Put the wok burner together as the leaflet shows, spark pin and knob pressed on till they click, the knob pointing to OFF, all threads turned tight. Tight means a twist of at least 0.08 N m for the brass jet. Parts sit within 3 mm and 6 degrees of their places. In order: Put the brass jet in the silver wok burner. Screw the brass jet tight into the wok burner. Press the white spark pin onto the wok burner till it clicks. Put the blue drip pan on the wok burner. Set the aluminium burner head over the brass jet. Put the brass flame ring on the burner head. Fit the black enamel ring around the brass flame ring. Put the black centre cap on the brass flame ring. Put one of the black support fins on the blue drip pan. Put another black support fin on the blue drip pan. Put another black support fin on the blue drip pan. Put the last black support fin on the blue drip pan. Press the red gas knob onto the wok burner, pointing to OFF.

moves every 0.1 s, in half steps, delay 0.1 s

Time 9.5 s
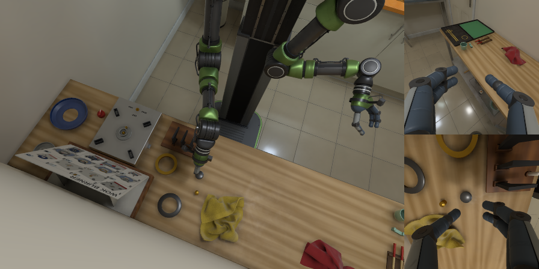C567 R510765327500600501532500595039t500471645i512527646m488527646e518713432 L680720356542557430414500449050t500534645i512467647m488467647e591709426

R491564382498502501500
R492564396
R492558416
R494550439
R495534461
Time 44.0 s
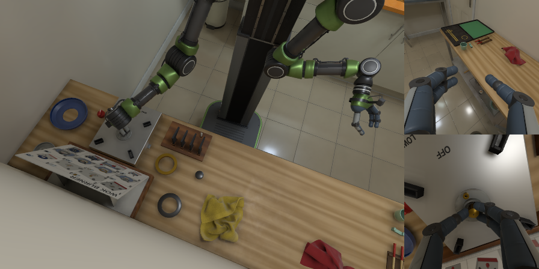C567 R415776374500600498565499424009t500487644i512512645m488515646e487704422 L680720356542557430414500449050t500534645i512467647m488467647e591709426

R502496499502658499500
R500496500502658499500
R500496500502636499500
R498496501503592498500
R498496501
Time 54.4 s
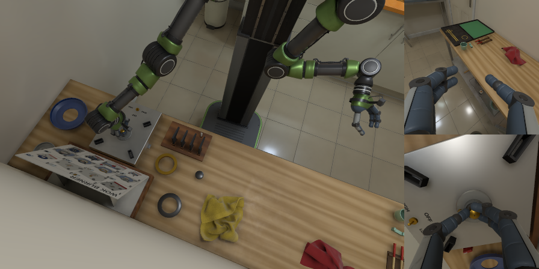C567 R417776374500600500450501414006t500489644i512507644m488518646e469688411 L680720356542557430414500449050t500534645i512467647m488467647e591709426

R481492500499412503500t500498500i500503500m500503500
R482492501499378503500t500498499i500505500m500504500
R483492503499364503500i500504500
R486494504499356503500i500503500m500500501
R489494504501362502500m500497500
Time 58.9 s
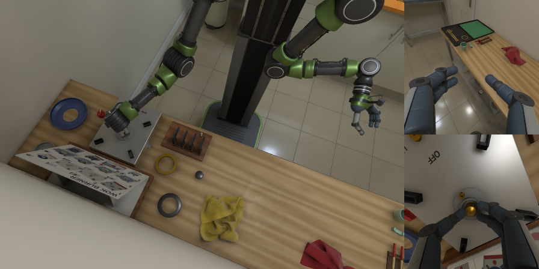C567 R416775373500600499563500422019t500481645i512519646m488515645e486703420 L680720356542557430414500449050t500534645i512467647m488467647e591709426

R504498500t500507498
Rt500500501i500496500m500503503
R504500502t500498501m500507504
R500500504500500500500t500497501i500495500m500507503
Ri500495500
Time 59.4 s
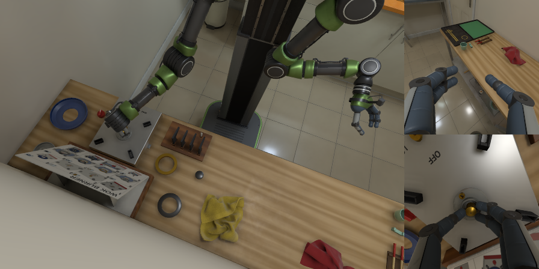C567 R416776373500600499563499422017t500481645i512516646m488514646e486703420 L680720356542557430414500449050t500534645i512467647m488467647e591709426

R498500504501502502500i500495500
R499498503501504502500i500495500
R501498502500512500500i500499500
R501498502500548500500t500507498i500496498m500495499
R504498502500588500500t500513495i500491496m500490497
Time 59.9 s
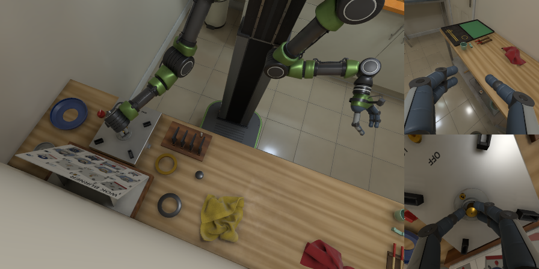C567 R416776373500600500560500420018t500479645i512512647m488517646e486703420 L680720356542557430414500449050t500534645i512467647m488467647e591709426

R501498502500622500500t500517493i500488494m500487495
R503498501500638500500
R503496501502644499500t500514495i500489496m500490496
R501494502502638499500i500491497
R499494503502602499500i500494498m500489496
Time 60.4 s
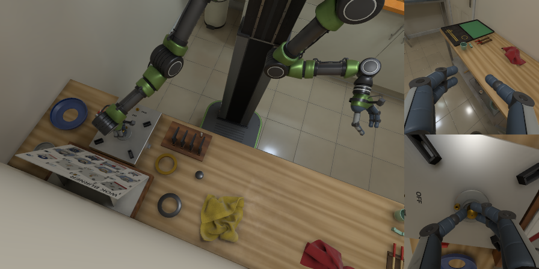C567 R416776373499600499482499402008t500485644i512505644m488513645e475694413 L680720356542557430414500449050t500534645i512467647m488467647e591709426

Ri500496499m500487495
Rt500513495m500485494
hold
R498494504500504500500
Rm500483494
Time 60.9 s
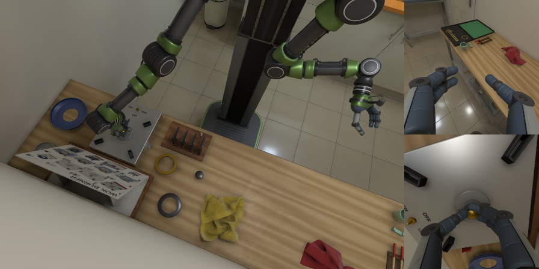C567 R417776373500600500450500413006t500486644i512503644m488515646e469688410 L680720356542557430414500449050t500534645i512467647m488467647e591709426

hold
Rt500510496i500498499m500487495
R493494504498498501500t500503499i500499500m500495499
R490492506498488501500t500499500i500501500m500501500
R490492506498452501500t500498500i500502500m500502500
R490494506498410501500t500497500i500504500m500503500
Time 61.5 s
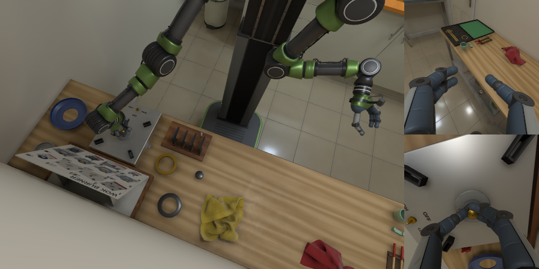C567 R417776373500600500452500412008t500485644i512504645m488516647e469688411 L680720356542557430414500449050t500534645i512467647m488467647e591709426

R489494504498378501500t500497500m500503500
R489494504499362503500
R489494504499356503500i500501499m500500499
R491496505502360503500
R494496506502396503500t500502500i500497498m500499500
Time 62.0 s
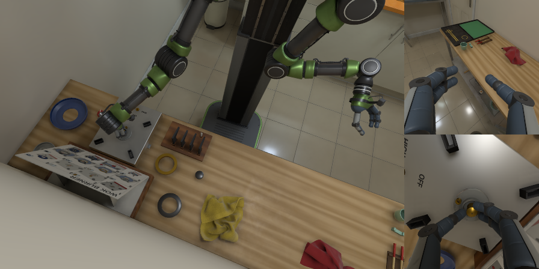C567 R415776373501600498531498405017t500481644i512512646m488519646e479697415 L680720356542557430414500449050t500534645i512467647m488467647e591709426

R496496505502438503500i500495497
Ri500493496
Ri500491496
Ri500489496
Ri500488496
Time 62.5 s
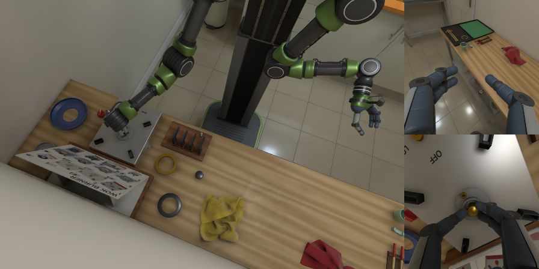C567 R415776374500600499562499422016t500483644i512515646m488518646e485703420 L680720356542557430414500449050t500534645i512467647m488467647e591709426

Rt500501501i500498499m500496500
R499496505501498502500t500502501i500501500m500495500
R499498505
Rt500504500m500495500
R501500502501500502500t500504500i500499500m500499500
R502498503500502500500t500504500i500499500m500500499
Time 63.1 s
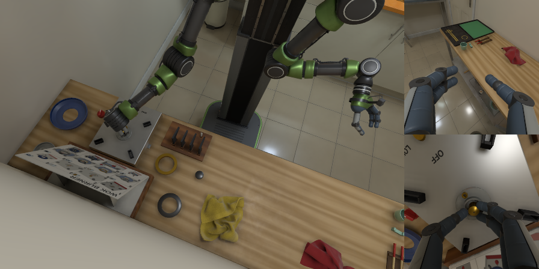C567 R415775374499600500563500422013t500486645i512517647m488515647e486703421 L680720356542557430414500449050t500534645i512467647m488467647e591709426

R502498503500512500500t500502499i500497499m500496498
R504500502500548500500t500508496i500492497m500490496
R504500502500588500500t500513493i500487495m500485495
R504498502500620500500t500515493i500487495m500485495
R504498502500636500500m500487495
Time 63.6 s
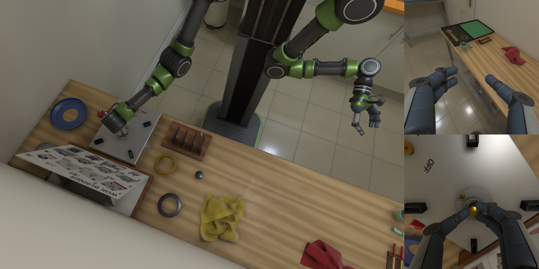C567 R415776374499600499538500408009t500488644i512515646m488512646e483701418 L680720356542557430414500449050t500534645i512467647m488467647e591709426

R504496502500644500500m500490496
R503496501500638500500
R501496502502604499500i500490497
hold
R498496501
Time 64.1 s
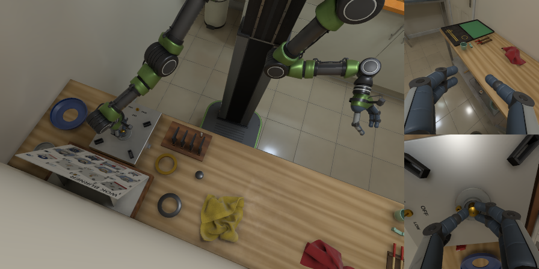C567 R416776374499600500456500410008t500487645i512513645m488512646e470690411 L680720356542557430414500449050t500534645i512467647m488467647e591709426

Rt500515493i500493497m500487495
hold
hold
R496496500498500501500t500512495i500495498m500490496
R493496500496490500500t500504498i500498499m500496499
R493496500497454502500t500499500i500501500m500501500
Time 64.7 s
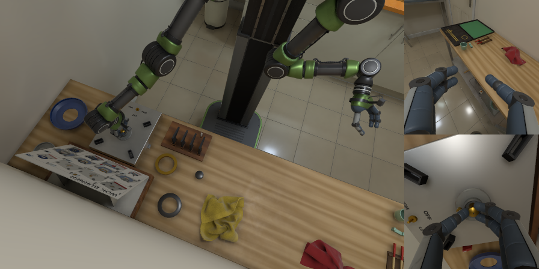C567 R416776374500600501450501413009t500487645i512513645m488513646e468688411 L680720356542557430414500449050t500534645i512467647m488467647e591709426

R491496501497412502500t500498500i500502500m500502500
R494498501499378503500t500498500i500502500m500504500
R497498502501362502500t500498500i500502500m500505500
R501498502501356502500t500499499m500503500
R502498503504362502500i500501499m500502500
